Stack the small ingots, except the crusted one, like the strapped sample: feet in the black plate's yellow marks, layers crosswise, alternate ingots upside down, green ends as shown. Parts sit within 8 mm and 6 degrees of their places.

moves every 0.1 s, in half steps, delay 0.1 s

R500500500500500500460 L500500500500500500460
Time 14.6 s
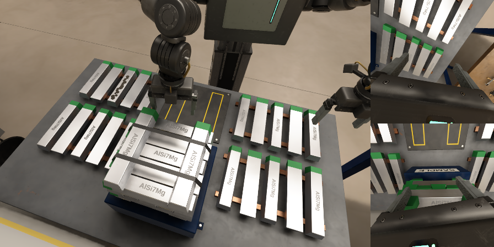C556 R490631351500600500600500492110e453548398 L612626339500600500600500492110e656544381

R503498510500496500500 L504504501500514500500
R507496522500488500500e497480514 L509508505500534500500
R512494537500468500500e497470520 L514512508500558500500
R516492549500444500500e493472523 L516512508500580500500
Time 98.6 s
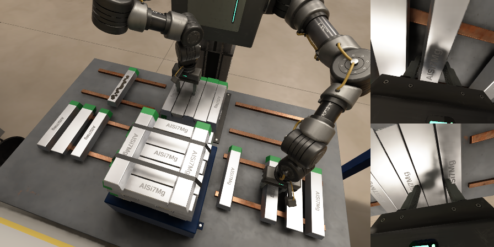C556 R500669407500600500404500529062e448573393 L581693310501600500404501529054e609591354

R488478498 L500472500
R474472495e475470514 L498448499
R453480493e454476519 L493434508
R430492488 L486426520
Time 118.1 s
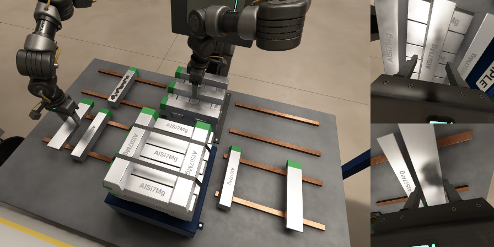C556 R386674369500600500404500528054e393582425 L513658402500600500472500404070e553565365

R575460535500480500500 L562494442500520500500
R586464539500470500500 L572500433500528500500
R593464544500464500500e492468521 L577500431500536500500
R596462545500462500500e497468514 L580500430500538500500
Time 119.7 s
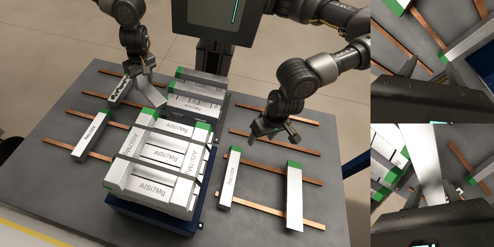C556 R460651398500600500425500433054e405560419 L569663341500600501404500472070e621568360

R608488496501460498500e593486441 L563518419498540499500
R607490489501462498500e595488446 L563518419498538499500
R606490485498462499500e600490450 L565518420498540499500e504520500
R603492481498462499500e599494458 L563518419497540501500
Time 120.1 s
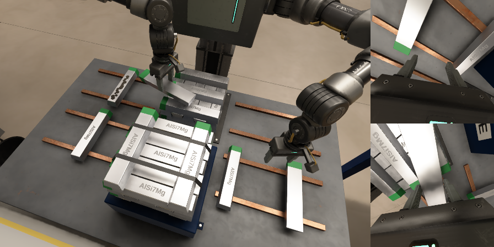C556 R483650397500600500447500415054e424557406 L583667324500600501400500500070e624571360

R603492481498462499500e599496465 L562518421497538501500e490528492
R592496483500470500500e590498472 L555514429498530499500e483530489
R576498486501482498500e575502481 L545514442498520499500
R551502489501492498500e549504489 L530510460
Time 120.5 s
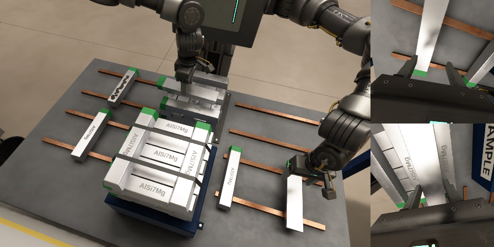C556 R503650393499600500469500405054e445557398 L595670309500600501403500524070e623576359

R527504495e528506494 L516504476
R508502501498500499500e510502497 L506500489
R501496503e502498501
Re499496502
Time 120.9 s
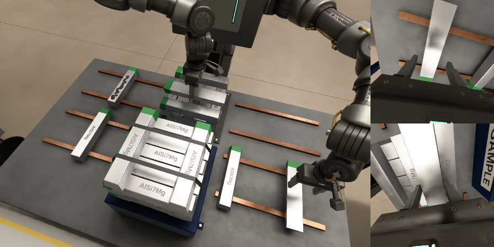C556 R508652392500600500471500404054e452558396 L599672304500600500403500526070e620579358

hold
hold
R499502502 L499508502
R497510501 L499520502500502500500
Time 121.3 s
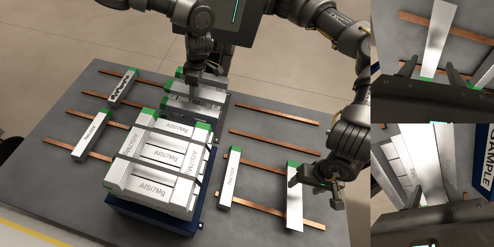C556 R508652392500600500471500404054e452558396 L599672304500600500403500526070e620579358

R497522501500498500500 L499538502e497538497
R497532501 L500552500
R499530502 L502552501
R499520502 L500538500
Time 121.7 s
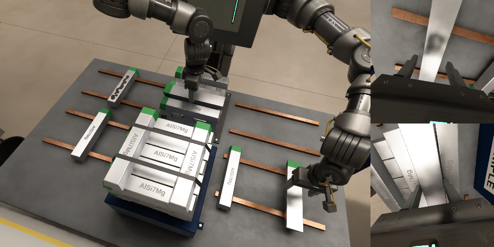C556 R508658392500600500472500404054e452563394 L599681304500600500404500527070e619585357

R499508502 L497522501
R499502504 L499510504
hold
hold
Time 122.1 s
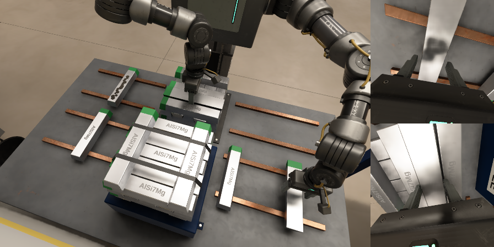C556 R508661392500600500472500404054e453566393 L598685304500600500404500527070e618589356

hold
R499502502500500500510 L500498500500500500460
R500502500500500500508 L499498502500500500460
L499498502500500500460
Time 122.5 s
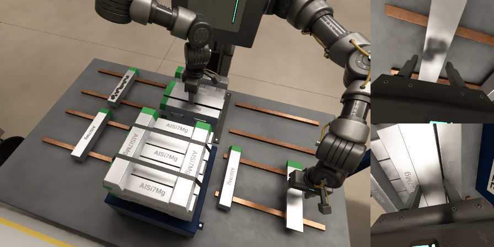C556 R508661392500600500472500404057e453566393 L599685304500600500404500527062e618589356

L500500500500500500460
L500500500500500500490
L500500500500500500490
R499498502 L500496500500500500490
R497488501 L500488500
R489478502 L500472500
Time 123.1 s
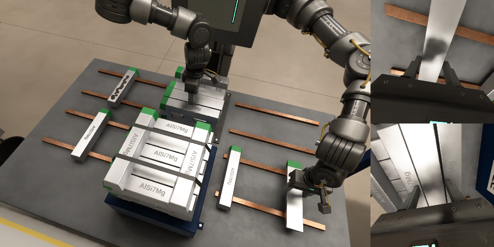C556 R508661392500600500472500404062e453566393 L599685304500600500404500527054e618589357

R473472503e472472513 L498448499
R451476505500508500500e453476517 L493432508
R430486505500518500500e433488520 L484424520
R416496507500528500500e419498523 L471432538500494500500
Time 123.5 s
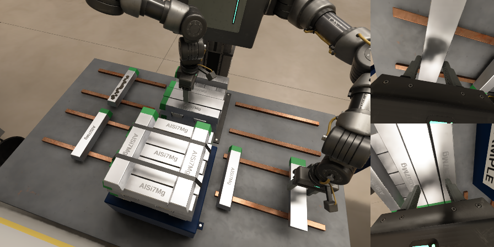C556 R501656392500600500468500405062e447561396 L598676305500600500404500527054e620584357

R412500505500534500500e419500527 L455448558500486500500
R411502503500538500500 L444460575500476500500
R413500504500538500500 L438460586500468500500e519470512
R412502501500538500500 L436456591502464501500e507462509
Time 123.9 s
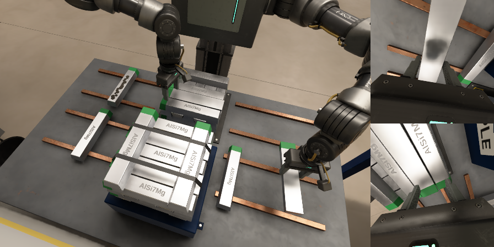C556 R483656392500600500446500416062e430561401 L589667317500600500401500514054e626577360

R412504497500538500500 L433456592502464501500e493456506
R413506493500538500500 L434458590502462501500e488458504
R415508487500538500500 L434458590500462500500e480462501
R416510483500536500500 L434460589500462500500e472458500
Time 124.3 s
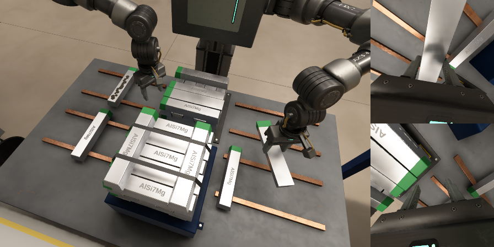C556 R465657391501600500425501434062e414563410 L575659335500600500401500486054e626570361

R417512482499538502500 L433464592502462501500e460458498
R419512478499538502500 L433466592502462501500e452462497
R418514473499538502500 L430470593502462501500e445472494
R421516470500538500500 L430474593502464501500e434478492
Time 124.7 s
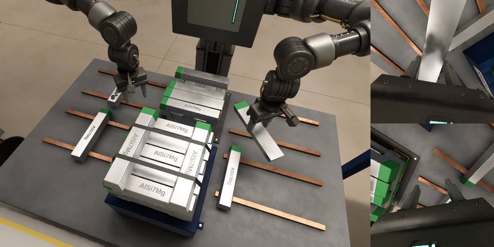C556 R448660386500600500410501456062e403566418 L562653354500600500409500458054e619562361

R424518465500538500500 L430478593502464501500e424480493
R424518463499538502500 L430482593500462500500e413482493
R424520463499538502500 L429488593500462500500e406482494
R427520462499538502500 L428490595502462501500e395484501
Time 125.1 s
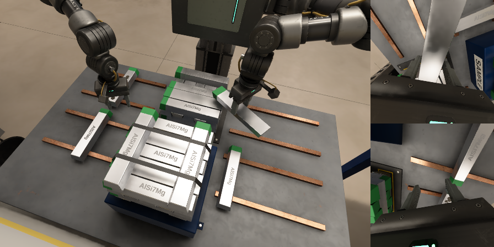C556 R432664379500600501402501482062e398570422 L548650372500600499424500435054e605558359

R427520462498538499500 L427492597502462501500e389486505
R427518462497538501500 L428494595503462499500e382486513
R425520461499538502500 L430496595503462499500e378486522
R431518463499534502500 L430496595502464501500e378488533
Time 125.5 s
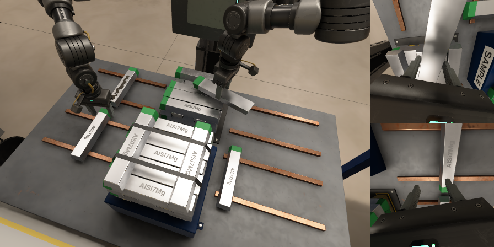C556 R416668371501600501401500510062e396574423 L533650391501600500446500416054e582555360

R436518465499526502500 L430494593500464500500e383490539
R449512470497516501500 L435494587500468500500e392492543
R465508480 L446498576502478501500e409496543
R482504491 L462502556502488501500e437500532
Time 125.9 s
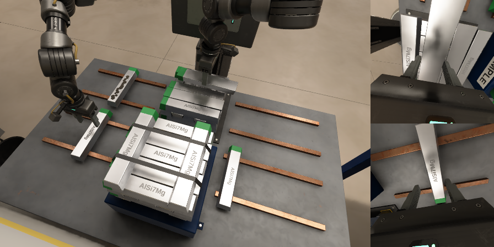C556 R404671364501600500404501527062e398578420 L520650409501600500468500405054e558553367

L476504536e458506521
L490504515e479504511
R503498499500500500500 Le494502504
hold
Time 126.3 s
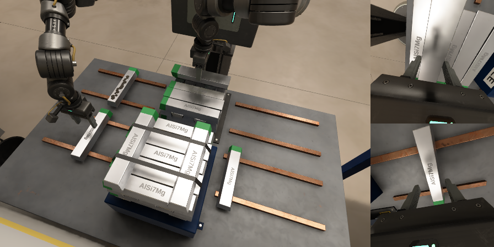C556 R403672363500600500404500526062e398578420 L515652416501600501471501404054e547555372

hold
hold
R499508502 L499498502
R500520504 L499504502499500502500
R500540504 L498514499
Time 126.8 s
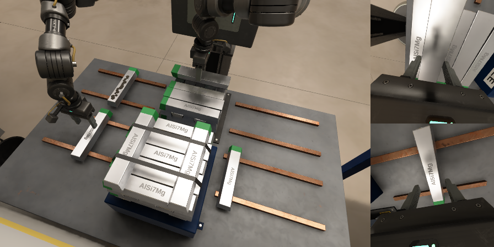C556 R403672363500600500404500527062e398579420 L515652416501600501471501404054e547555371

R499556504500502500500 L498522499
R499568502 L498526499
R502568501 L500524500
R502556501 L499516502
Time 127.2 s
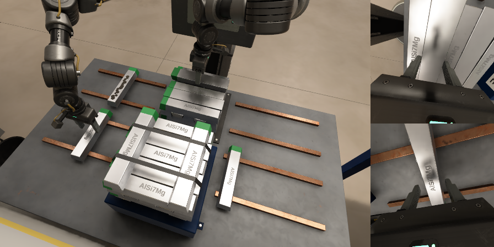C556 R402683364501600500404500527062e399586418 L515657416500600500471500404054e545560371

R502538501 L501508503
R501522503 L501502503
R499510502 L502500501
R500502500
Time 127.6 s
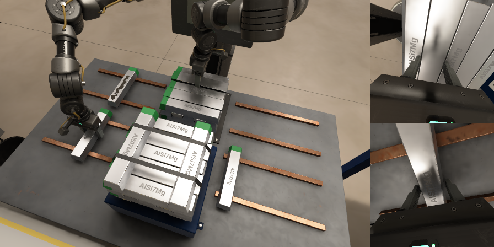C556 R403692364500600500404500527062e400592417 L514661416500600500471500404054e544563370

hold
R502500501500500500460 L502502501500500500510
R502500501500500500460 L502502501500500500508e499494504
R500500500500500500460
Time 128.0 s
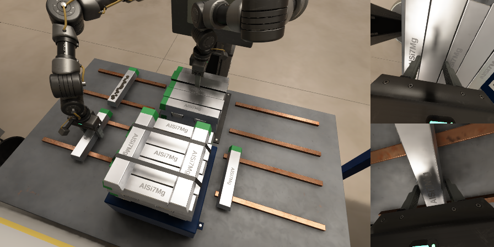C556 R403693364500600500404500527056e400592417 L514661416500600500471500404054e544564370

R500500500500500500460 L502502501500500500500
R500498500500500500490 L502500501
R500492500500500500490 L503492499
R500482500500500500490 L503482497
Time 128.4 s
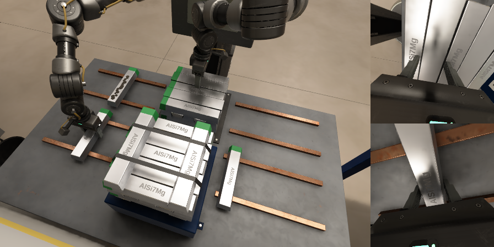C556 R403693364500600500404500527054e400593417 L515661416500600500471500404062e544562371

R500462500 L512474485
R504440500 L523472472500502500500
R515424506 L540480455500512500500
R529426513 L550492442499524502500
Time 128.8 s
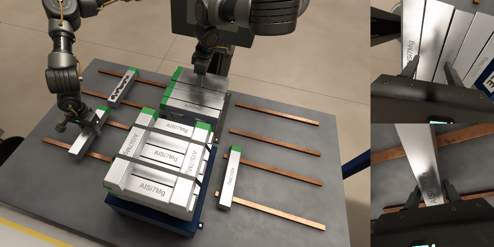C556 R402686364501600500404500527054e399589418 L517656411500600500470500405062e549559369

R550438525 L554500435500534500500
R569452537e490466515 L553500434500536500500
R584454544e493468512 L553500434498538499500
R590452549e496470509 L552500436498538499500
